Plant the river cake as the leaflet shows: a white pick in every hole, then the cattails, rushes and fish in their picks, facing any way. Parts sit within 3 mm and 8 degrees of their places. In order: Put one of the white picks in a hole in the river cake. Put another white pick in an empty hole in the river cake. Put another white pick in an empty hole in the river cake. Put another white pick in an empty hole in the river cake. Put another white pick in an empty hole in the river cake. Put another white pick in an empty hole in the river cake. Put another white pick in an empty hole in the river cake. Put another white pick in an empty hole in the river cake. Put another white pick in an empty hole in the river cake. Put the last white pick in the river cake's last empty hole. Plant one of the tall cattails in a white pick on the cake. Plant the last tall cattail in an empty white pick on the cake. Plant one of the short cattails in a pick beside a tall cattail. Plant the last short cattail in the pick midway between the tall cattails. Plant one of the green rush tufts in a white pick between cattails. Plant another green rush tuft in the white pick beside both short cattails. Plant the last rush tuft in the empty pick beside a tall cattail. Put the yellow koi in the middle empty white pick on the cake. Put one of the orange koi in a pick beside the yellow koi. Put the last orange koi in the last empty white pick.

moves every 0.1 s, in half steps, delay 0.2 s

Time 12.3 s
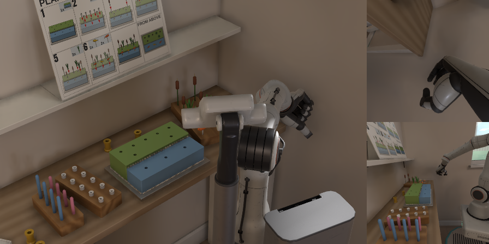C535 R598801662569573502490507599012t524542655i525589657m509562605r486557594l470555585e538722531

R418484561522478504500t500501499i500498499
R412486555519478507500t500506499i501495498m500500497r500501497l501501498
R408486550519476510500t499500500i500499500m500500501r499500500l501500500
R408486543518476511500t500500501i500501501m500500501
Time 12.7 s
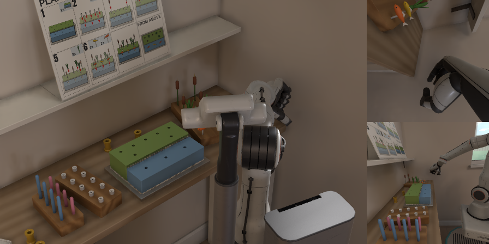C535 R580797677565572524476490597010t525544654i525588656m509562605r486557594l470556585e539721532

R404488536515476511500r500500501l500499501
R401488530513476512500
R401490523512476514500
R398492517509474513500
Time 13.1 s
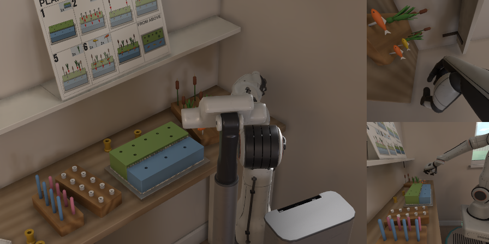C535 R559794687555572542461478589009t524545655i525589657m509562605r486557594l470556585e540721533

R396492511507474515500
R396492505506474516500
R398492498505474515500
R398494493502474514500
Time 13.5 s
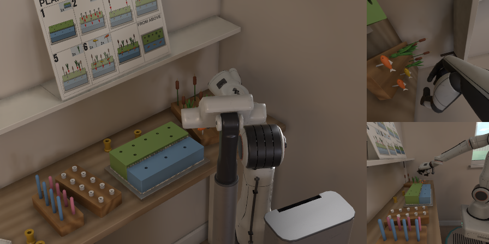C535 R536792691539574555449468580009t524545655i525589657m509562605r486557594l470555584e541721533

R399496487500474513500
R401498480498476513500
R401498474495474515500
R403500467493474514500
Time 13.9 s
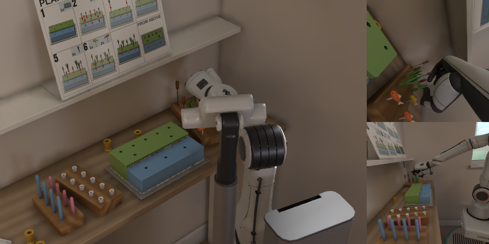C535 R512791690522576561438462569009t524545655i525589657m509562605r486557594l470555584e542721533

R402502460491474513500
R404502456489474512500
R404504451491474511500t504500501
R409500447489476509500
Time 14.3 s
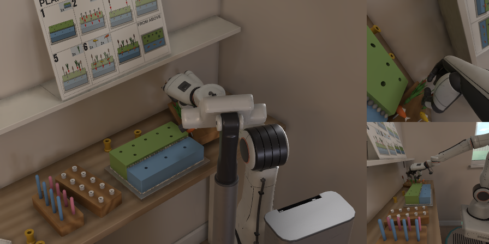C535 R490791682504580560429460558009t522545654i525589657m509562605r486557594l470555584e543721532

R411502440487476509500
R418502439487476509500t500500499
R420502432485476507500t499500500
R426504427484476506500
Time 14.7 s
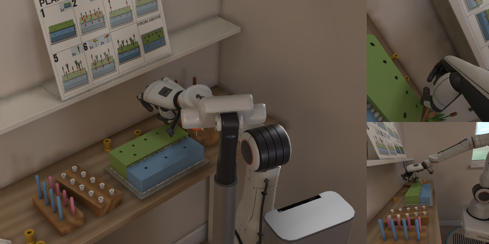C535 R470792670490585552422460549009t526545655i525589657m509562605r486557594l470555584e544722532

R430504423484476503500
R435504419483478502500
R437504415482478500500
R444506411480478499500
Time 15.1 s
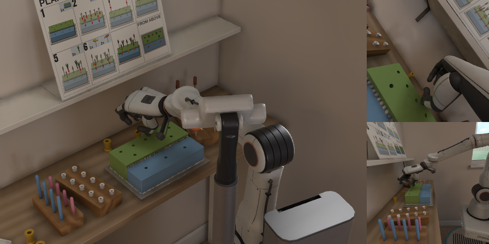C535 R453794653480589540415464539009t525545655i525589657m509562605r486557594l470555584e545722531

R451508410480478496500
R454508405481478493500
R459508403482480492500
R465506401482480492500
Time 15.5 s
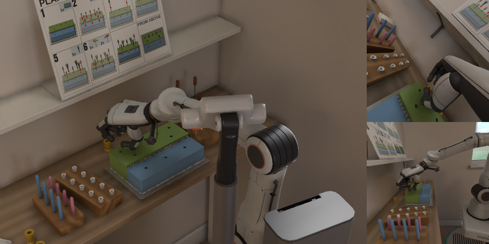C535 R441796632478594525409471529009t525545655i525589657m509562605r486557594l470555584e547722531

R470506399484480490500
R478508398484480487500
R482512397485482486500
R490516406488484486500
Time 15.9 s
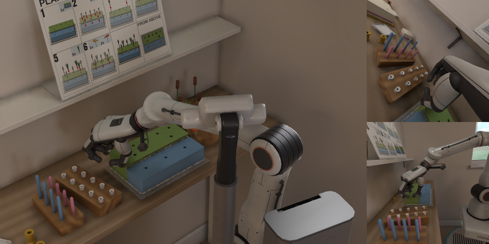C535 R434798610484598511403482519009t525545655i525589657m509562605r486557594l470555584e550722530

R500518423490486488500
R505518445489490491500
R507516462492494494500
R506510479
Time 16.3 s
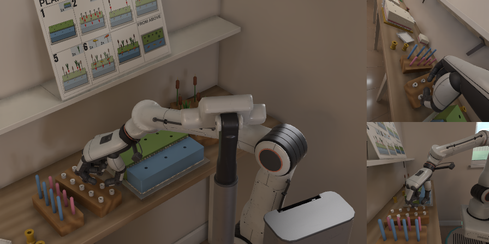C535 R433802591494600503401493509009t525545655i525589657m509562605r486557594l470555584e553722531

R505502493
R503500500499500498500
hold
hold
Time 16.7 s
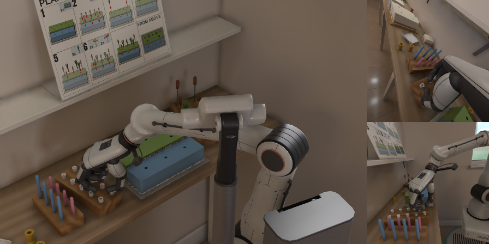C535 R434804587496600500400496507009t525545655i525589657m509562605r486557594l470555584e554723531

R502498499
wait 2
R502504499
R502508496
R500510494
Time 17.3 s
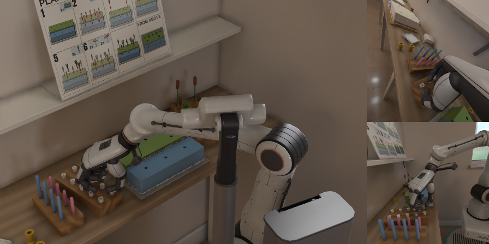C535 R434804587496600500400496508009t525545655i525589657m509562605r486557594l470555584e553722531

R499508496
R499508496
R502510496
R502510496
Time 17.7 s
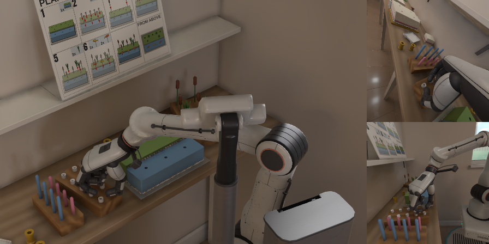C535 R434806586497600500400496508009t525545655i525589657m509562605r486557594l470555584e553722531

R500508494
R500508494
R500508497
R500508500
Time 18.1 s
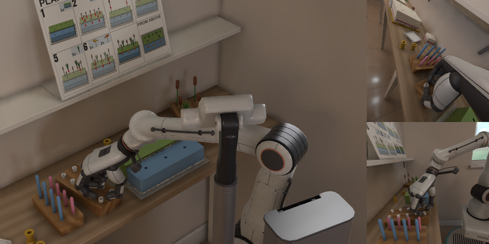C535 R434809584497600500400497507009t525545655i525589657m509562605r486557594l470555584e553722532

R497508503
R495508504
R495508507
R503498500
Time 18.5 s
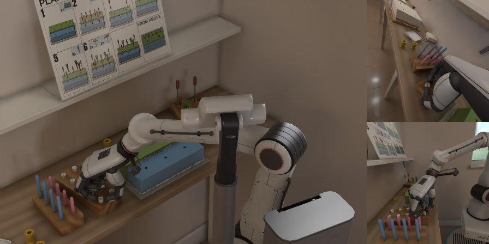C535 R433811584497600500400497508009t525545655i525589657m509562605r486557594l470555584e553722532

hold
hold
hold
hold
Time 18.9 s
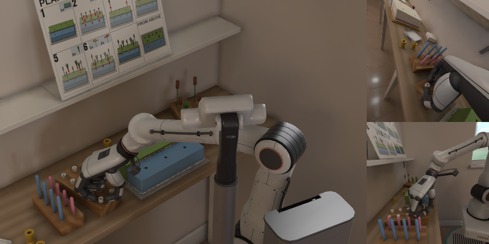C535 R433811585496600500400496508009t525545655i525589657m509562605r486557594l470555584e552722532

hold
Rt500502500i500498500
Rt500505500i501495500
R501500502
Rt499504500i500494500
R502502499t500503500i500495500
Rt500498499i500499499
R503502500t501501498i500498498m500500499r500500499l500500499
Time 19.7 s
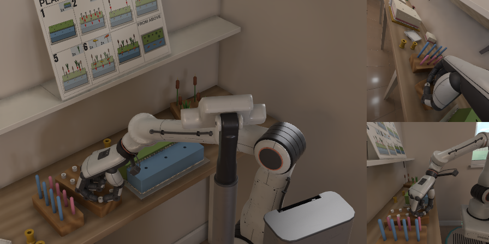C535 R433811585496600500400496507002t524550655i526584657m509562605r486557594l470555584e552722532

Rt501504497i501496497m500500496r500500496l501501497
Rt501507497i501494497m500500495l501501496
Rm500500495r500500496l501501496
Rt501506498i501494498m500500495r500500496l501501496
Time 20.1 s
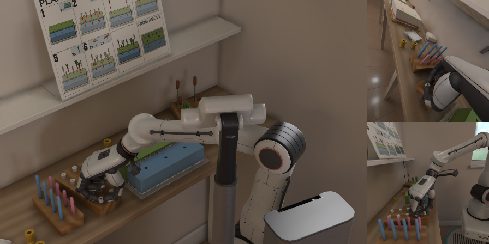C535 R433811585496600500400496507001t525550654i526582656m509562604r486557592l470556583e552722532

R502500499m500500496r500500496
R502502499t501506498m500500496r500501496l500501497
Rt501507498m500500496r499501496l500501497
R501504502
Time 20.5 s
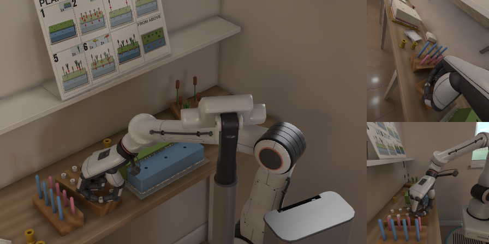C535 R433811585496600500400496508000t524550654i526581656m509562597r486557587l470557578e552722532

R501502502m500500496r499501496l500501497
hold
Rt501506498m500501497r500502497l500501497
hold
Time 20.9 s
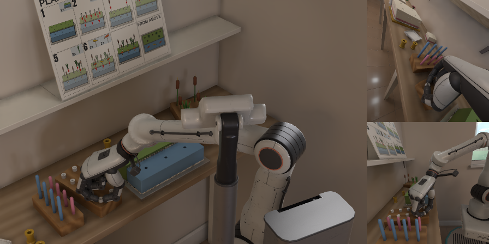C535 R433811585496600500400496508000t524551654i526581656m509562593r486558583l469558575e552722532

Rm500502498r500502499
hold
hold
R501488502
R501472502
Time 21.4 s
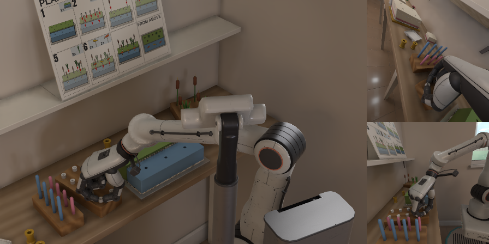C535 R433811585496600500400496508000t524551654i526581656m509564589r486560580l469559572e552722532

R501454502
R504442502
R523448509500498500500
R545460519500494500500
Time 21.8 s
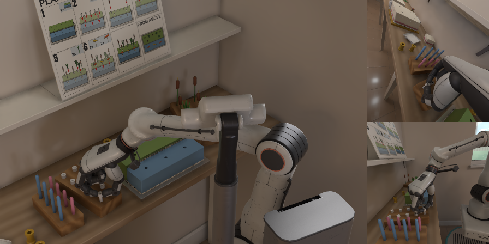C535 R433804585496600500400496508000t524551654i526581656m509564589r486560580l469559572e553722532

R564468534498490501500
R577470550497486500500
R582474558499484498500
R582478564500480497500
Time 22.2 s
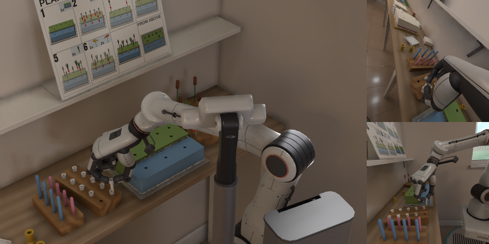C535 R444796590495600500400495502000t524551654i526581656m509564589r486560580l469559572e556724527

R581484570500478497500
R580488574497476497500
R578492575497476497500
R578494578499476496500
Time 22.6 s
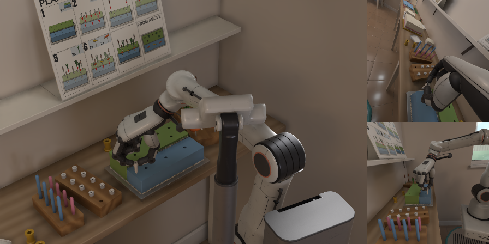C535 R461791604494600500401494487000t524551654i526581656m509564589r486560580l469559572e550723524

R577498576499476496500
R574500576499478496500
R571502579500480497500
R569504580500482497500
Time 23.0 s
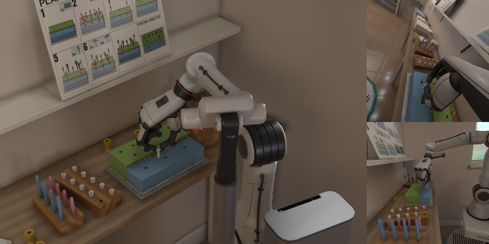C535 R477790620495600499405495470000t524551654i526581656m509564589r486560580l469559572e542721536

R560508570499486496500
R547510554497490497500
R534510539500494497500
R524510527502496499500
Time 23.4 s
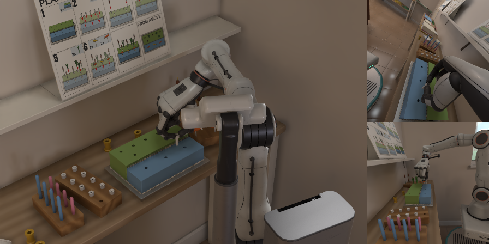C535 R491791636496600498409495459000t524551654i526581656m509564589r486560580l469559572e538722553

R512504511
hold
hold
R500500500
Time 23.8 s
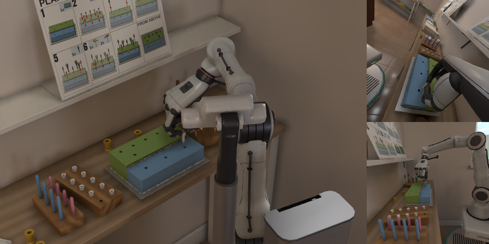C535 R495792641496600498410495457000t524551654i526581656m509564589r486560580l469559572e538723560

R502502499
R507508499500500503500
R510514499497500505500
R508518501
